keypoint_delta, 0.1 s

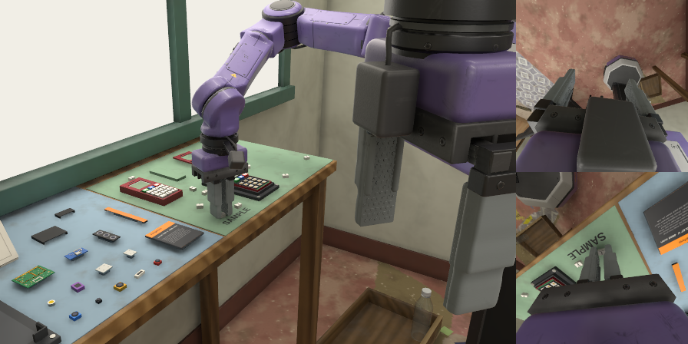R -69 414 837, 0 100 0, -83 0 -56, 13. L 103 157 270, 0 100 0, -29 0 96, 94. Base. Camera 432, 0 37 93, 100 -1 0

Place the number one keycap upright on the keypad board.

R501497500496499498503499503 L500500500 B500500500
